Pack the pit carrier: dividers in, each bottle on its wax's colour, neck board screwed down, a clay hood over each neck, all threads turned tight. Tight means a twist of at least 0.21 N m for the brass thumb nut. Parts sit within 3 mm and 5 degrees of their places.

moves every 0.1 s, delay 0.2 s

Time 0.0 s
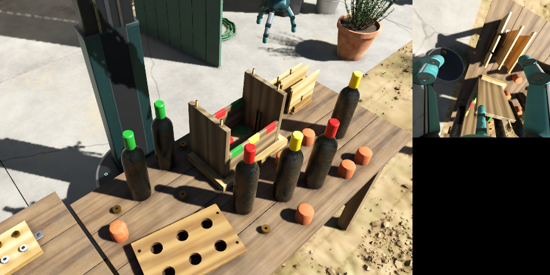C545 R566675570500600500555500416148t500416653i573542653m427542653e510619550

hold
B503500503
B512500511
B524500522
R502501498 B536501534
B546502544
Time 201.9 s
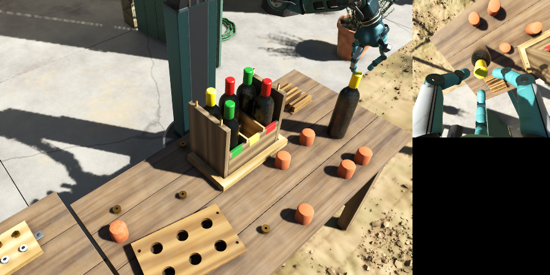C545 R634675510500600500406500533050t500467652i529517653m471517653e568634556

R501521499
R500523499
R500523500
R500522500t500503500i497499500m503499500
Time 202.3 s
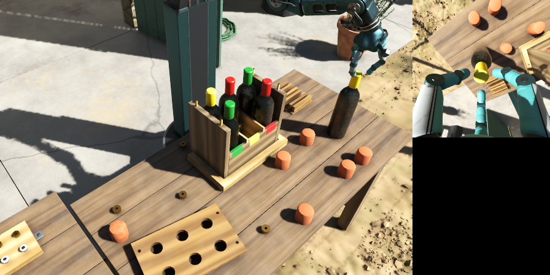C545 R634681509500600500406500533050t500467652i529517653m471517653e568635557

R500519500t500503499i496498499m504498499
R500515500t500510497i487493496m513493496
R500508500t500501500i498499500m502499500
Rt500507498i492495497m508495497
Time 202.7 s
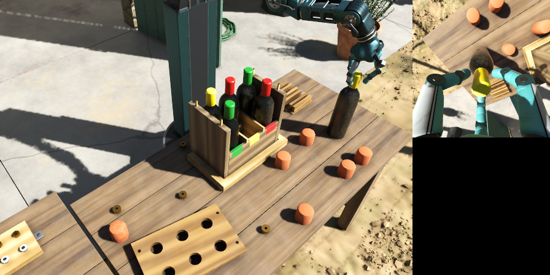C545 R634690509500600500406500533044t500469652i526515652m474515652e567636557

R500500500t500497502i504503502m495503502
Rt500500501i500500501m500500501
Rt500501502i504502502m497502502
Rt500504501
Rt500505500
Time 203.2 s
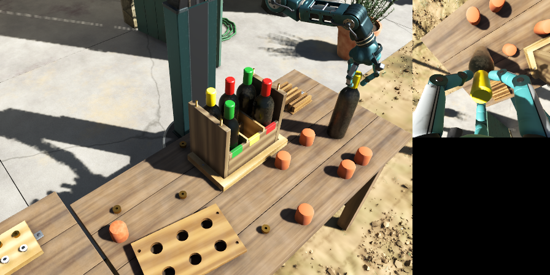C545 R634691509500600500406500533037t500472652i523513652m477513652e567636557

Rt500506500
Rt500506500
Rt500502499i497498499m503498499
Rt500509495i487493495m513492495
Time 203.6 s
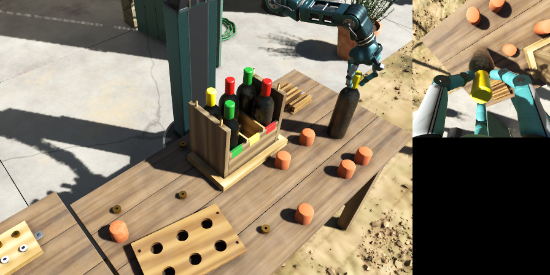C545 R635691509500600500406500533034t500478653i524514652m476514652e567636557

Rt500517490i477486487m524486487
Rt500524486i472484482m529483481
R499498500i474485483
R499493500
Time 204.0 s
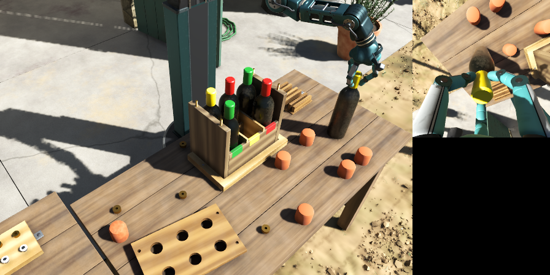C545 R635692509500600500406500533026t500480651i519511650m481511651e567636557

R500488500t500522488m527484483
R501480500
R501473500
R500464500
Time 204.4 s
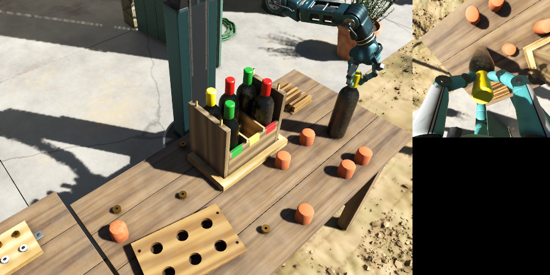C545 R634690509500600500406499533026t500481651i519511650m481511651e567636557

R499462501
R499468500
R499479501
hold
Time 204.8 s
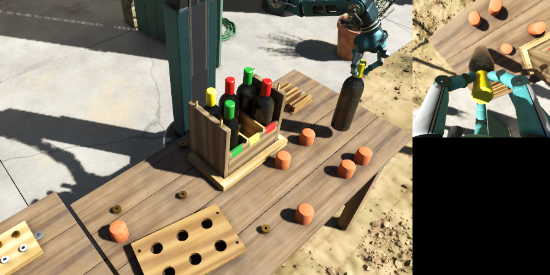C545 R635677509500600500406500533026t500481651i519511650m481511651e568634556

R499492501
R499495501
Rm527483482
hold
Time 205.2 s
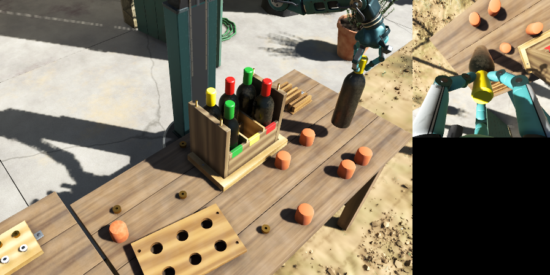C545 R635675509500600500406500533026t500481651i519511650m481511651e568634556

R497492499
R494490497500499500500
R488487492i475485484m527483482
R480485488i475484484m527483481
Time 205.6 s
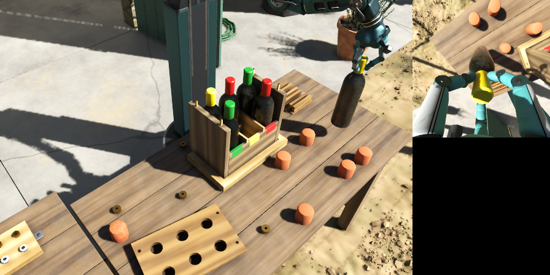C545 R634674508500600500405500532026t500481651i519511650m481511651e568634556

R471483483i475484484m527483481
R465483480i475484483m527483481
R459483477i475484483m527483481
R456483476500501500500i475484483m527483481
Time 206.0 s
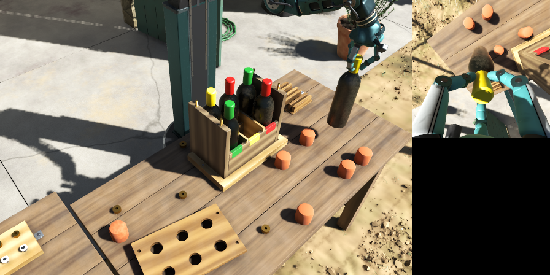C545 R624670502500600500405500532026t500481651i519511651m481511651e563635552

R454483476500502500500i475484483m527483481
R453482476500503500500i475484483m527483481
R453481477500504500500i475484483m527483481
R454479478500506500500i475484483m527483481
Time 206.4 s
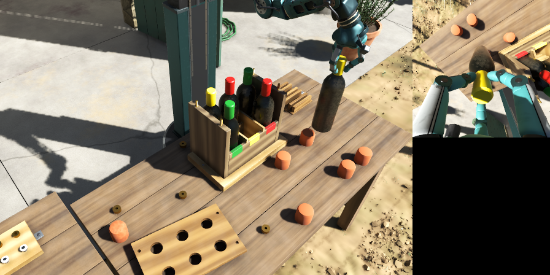C545 R605664491501600500406500535026t500481651i519511651m481511651e554636546

R455477478500508501500i475484483m527483481
R456474478500510501500i475484483m527483481
R458471479499511500500i475484483m527482481
R459469479499513500500i475484483m527482481
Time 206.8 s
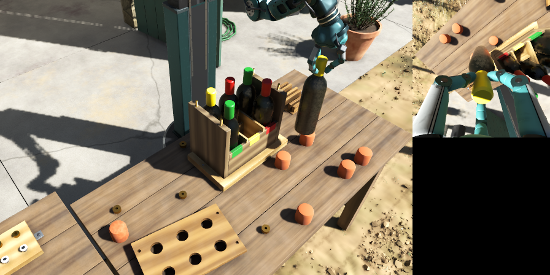C545 R586657481500600500411500545026t500481651i519511651m481511651e545635539

R460469480500514500500i475484483m527482481
R462471482500514500500i475484483m527482481
R465477484500513500500i475484483m527482481
R468483486500512500500i475484483m526482481
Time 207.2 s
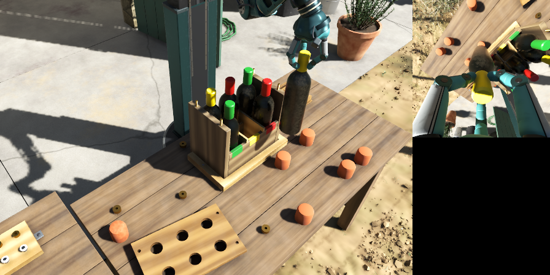C545 R569646472501600500421501561026t500481651i519511651m481511651e538630532

R470490490500510500500i475484483m526482481
R472496494500508501500i475484484m526482481
R472500501500505501500i475484484m526482481
R472501508499503500500i475484484m526482481
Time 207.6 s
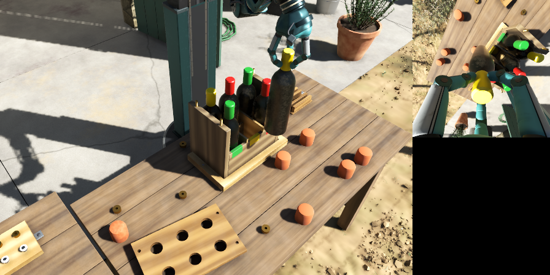C545 R556643467500600500431500573026t500481651i519511651m481511651e532628529

R471501516499502500500i475484484m526482481
R470499521500502500500i475484484m526482481
R473497523i475484484m526482481
R477497522i475483483m526482480
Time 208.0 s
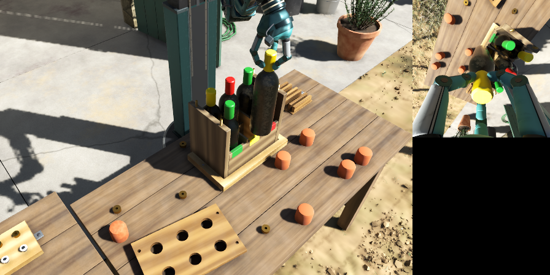C545 R544645472500600499434501575026t500481651i519511651m481511651e525634532

R482498518i475483483m526482480
R488499513i475483483m526482481
R494498507i475483483m526482481
Ri475483483m526482481
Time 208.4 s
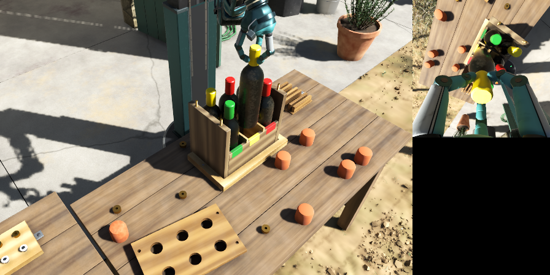C545 R536646479500600500434500575026t500481651i519511651m481511651e521639536

Ri475483483m526481481
Ri475483483m526481481
Ri475483483m526481481
Ri475483483m526481481
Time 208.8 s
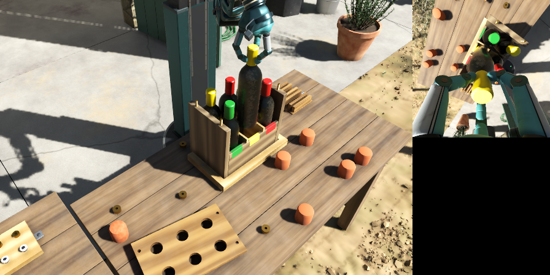C545 R536647479500600500434500575026t500481651i519511651m481511651e520639536

R499495503i475483483m526481481
Ri475483483m526481481
R499495503t500522489i475483483m526481481
Ri475483483m526481481
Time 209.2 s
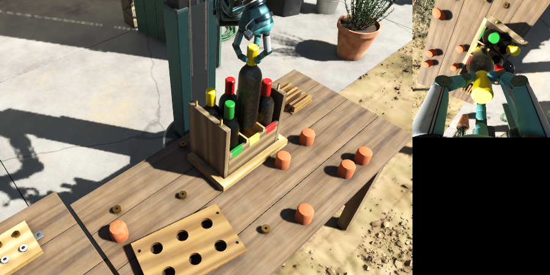C545 R535647479500600500434500575026t500481651i519511651m481511651e520639536

R500495502i475483483m526481481
Rt500522488i475483483m526481481
Ri475483483m526481481
Ri475483483m526481481
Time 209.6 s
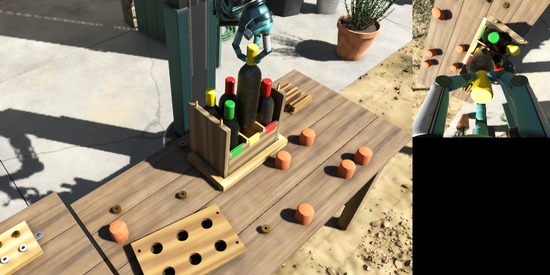C545 R535646480500600500434500575026t500481652i519511651m481511651e520639536

Ri475483483m526481481
Ri475483483m526481481
Ri476483483m526481481
Ri476482483m525480481
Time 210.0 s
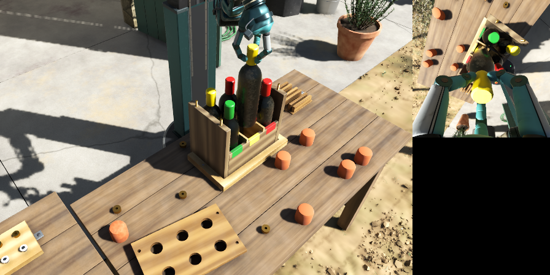C545 R535646480500600500434500575026t500481652i519511651m481511651e520639536

Ri476482483m525480481
Ri476482483m525480481
Ri476482483m525480481
Ri476482483m525480481
Ri476482483m525480481
Ri476482483m525480481
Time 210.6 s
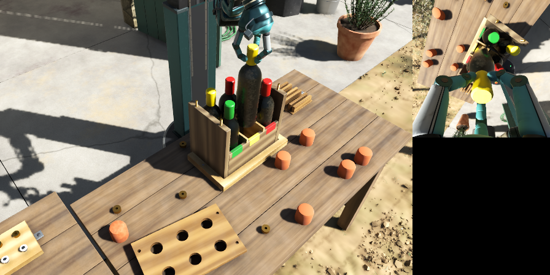C545 R535646480500600500434500575026t500481652i519511651m481511651e520639536

Ri476482483m525480481
Ri476482483m525480481
R500497502i476482483m525480481
R500499502i476482484m525480481
R500501502i476482484m525480481
R500501502i476482484m525480481
R500502502i476482483m525480481
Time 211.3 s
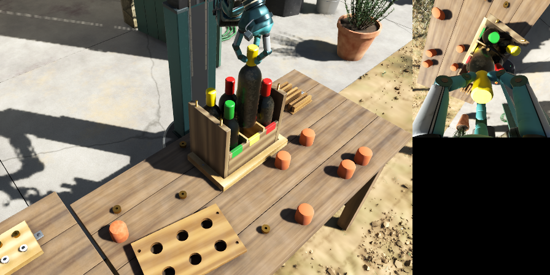C545 R535648480500600500434500575026t500481652i519511651m481511651e520640537

R501503502i476482483m525480481
R501505502499500501500i476482483m525480481
R500508502i476482484m525480481
R500507501i476482484m525480481
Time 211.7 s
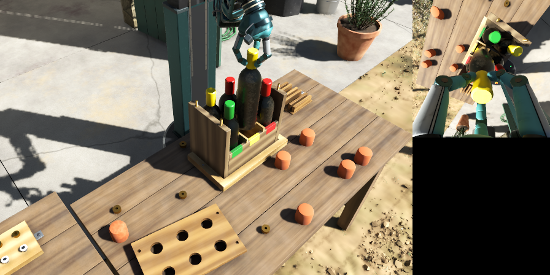C545 R536651480500600500434500575026t500481652i519511651m481511651e521642538

Ri476482484m525480481
Ri476482483m525480481
R499495502i476482483m525480481
Ri476482483m525480481
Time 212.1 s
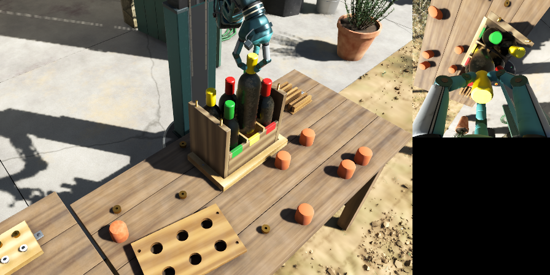C545 R536654480499600499434500575026t500481652i519511651m481511651e521643540

R500499502i476482483m525480481
R500504502i476482483m525480481
R501507501i476482483m525480481
R502505499i477482483m525480481
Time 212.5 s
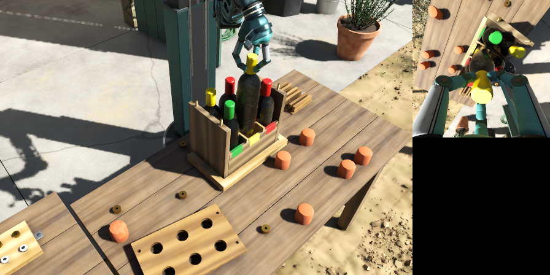C545 R536656480499600499434500575026t500481652i519511651m481511651e520644541

R502504498i477482483m525480481
R501505499t500523487i477482483m525480481
R500513502i477482483m525480481
R498525503500500499500i477482483m525480481
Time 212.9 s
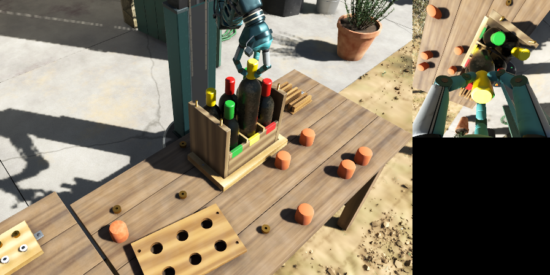C545 R536660479499600500434500575026t500481652i519511651m481511651e521646542

R497536504i477482484m525480481
R497541504499500499500i477482484m525480481
R498537504i477482484m525480481
R498528503i477482484m525480481
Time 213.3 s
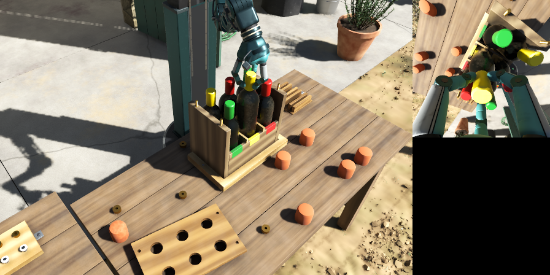C545 R536676480500600500434501575026t500481652i519511651m481511651e519652550

R499517502i477482484m525480481
R499509502i477482484m525480481
R499502502i477482484m525479481
R500497501i477482484m525479481
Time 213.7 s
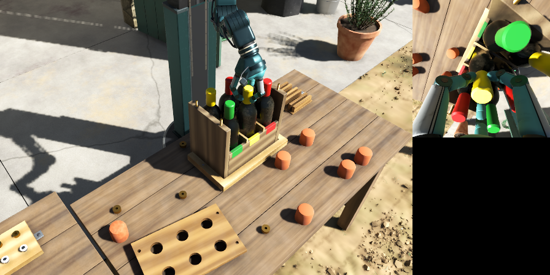C545 R535686480501600499434501575026t500481652i519511651m481511651e519655555

R500495501i477482484m525479481
R500495501i477482484m524479481
Ri477482484m524479481
Ri477482484m524479481
Ri477482484m524479481
Ri477482484m524479481
R500495500i477482484m524479481
Ri477482484m524479481
R500495501i477482484m524479481
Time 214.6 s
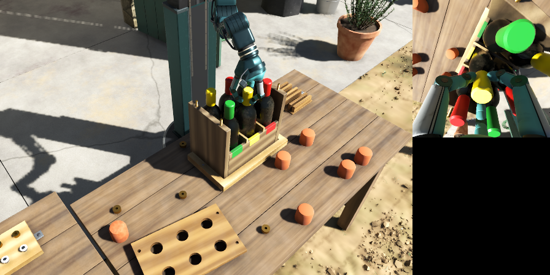C545 R535687480501600499434501575026t500481652i519511651m481511651e519655555

Ri477482484m524479481
Ri477482484m524479481
Ri477482484m524479481
R499496501i478482484m524479481
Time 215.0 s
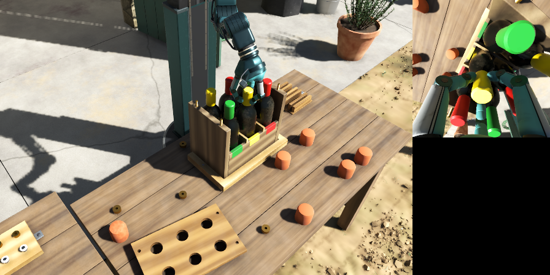C545 R535687480501600499434501575026t500481652i519511651m481511651e519655555

R499498500i478482484m524479481
R499502500t500518491i482486489m520485487
R499501501t500506497i494495497m507494496
Rt500499500i501500500m499500500
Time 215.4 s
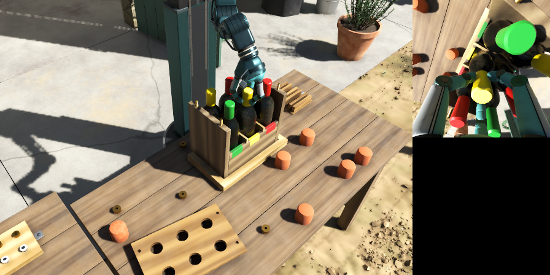C545 R535688480501600499434501575026t500481652i519511651m481511651e519655555

Rt500499500
Rt500499500i501501500m499501500
Rt500499500i502501500m499501500
Rt500494499i505503500m495503500
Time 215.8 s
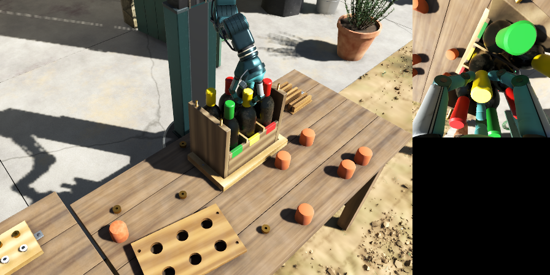C545 R535688480501600499434502575030t500477652i521512651m479512651e519655555

Rt500490500i507504501m493504501
Rt500490499i505503501m495503501
R500500501t500494500m497502501
Rt500499500
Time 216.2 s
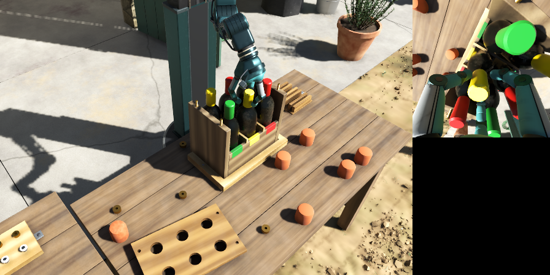C545 R535688480501600499434501575045t500468652i526515652m473515652e519655555

Rt500502500
Ri501501500
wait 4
R500501499
hold
hold
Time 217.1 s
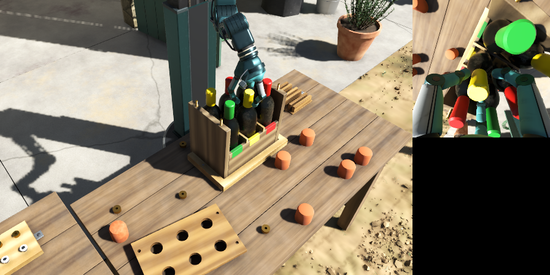C545 R535688480501600499434501575047t500468652i528516652m473516652e519655555

hold
R502490499
R503478498
R503468498
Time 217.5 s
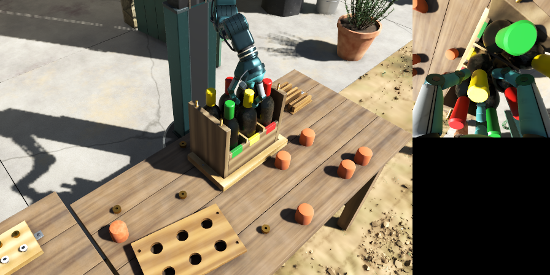C545 R535687480501600499434501575047t500468652i528516652m473516652e519655554

R502466500500499500500t500502500i498499500m502499500
R503472503499497500500t500501500i499499500
R506481509498495500500
R511489517497490500500t500503500i497499500m502499500
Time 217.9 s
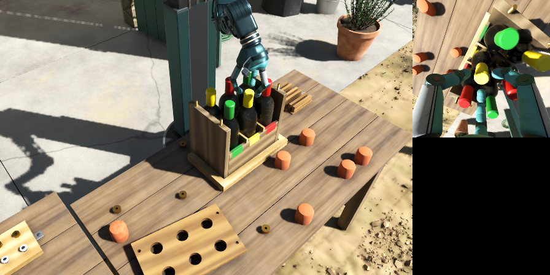C545 R536674480501600498433502574045t500469652i527516652m474515652e520652550

R516493524495486501500t500501500i499500500
R520497528494483501500
R520500530493482502500t500500501i499500500m502499500
R520501530493482502500t500501500
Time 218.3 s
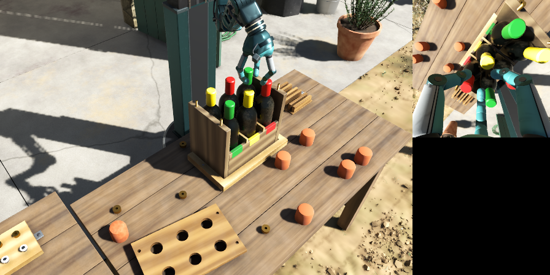C545 R543670489501600491420506560042t500470652i526515652m475514652e521655555

R519502530493482502500t500501500
R519503529493482502500t500501500m499500500
R519504529493482502500
R519504529493482502500
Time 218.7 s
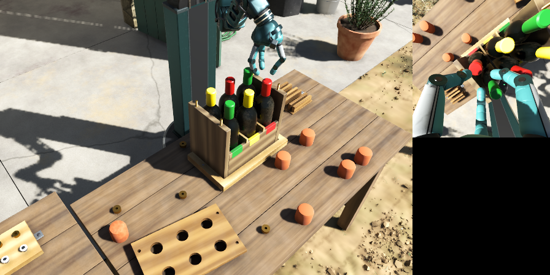C545 R551671501501598480407509536040t500471652i525515652m477513652e523661566

R518505529492483502500
R518505529492483503500
R517505529492483503500
R517506529492482502500
